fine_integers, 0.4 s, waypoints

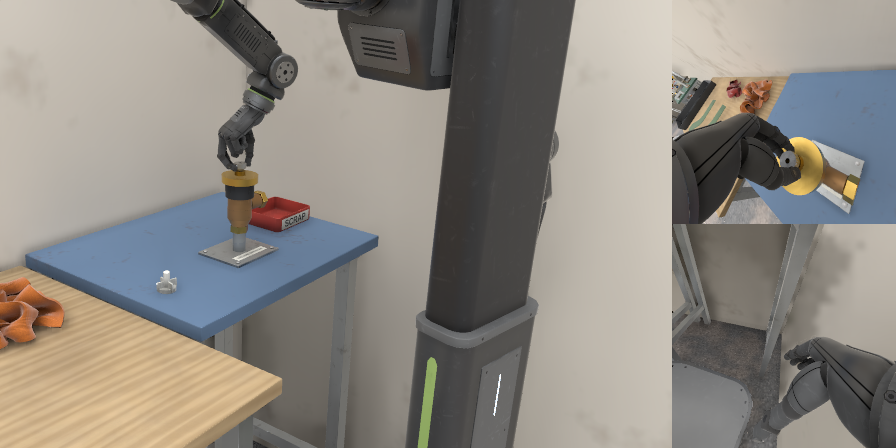R 107 -242 635, -7 36 -93, 98 -15 -13, 81, tips 13 -10 103, 18 89 104, 3 90 105, -11 90 102, -24 88 86. L 434 81 1014, -5 -16 -99, -29 -94 17, 18, tips 13 -23 105, 20 -53 106, 5 -54 105, -8 -36 47, -18 -35 42. Base. Camera -701 929 1402, 67 -66 -34, -69 -72 6
10652,-24246,63452,-21416,-17995,-2574,8060,1255,-1038,10328,1773,8902,10426,332,8964,10527,-1053,8993,10217,-2363,8787,8574,43396,8077,101362,29398,-4340,-315,1801,1338,-2284,10495,2030,-5316,10620,476,-5375,10512,-811,-3568,4666,-1833,-3517,4240,0,0,0

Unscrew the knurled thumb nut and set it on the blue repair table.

10636,-24242,63458,-21419,-18005,-2597,8060,1252,-1034,10329,1776,8898,10428,330,8961,10528,-1055,8989,10218,-2365,8784,8576,43475,8045,101351,25979,-14764,-1207,2498,1375,-1877,10500,2039,-5746,10617,472,-5779,10524,-820,-3539,4689,-1808,-3519,4240,-2,0,1
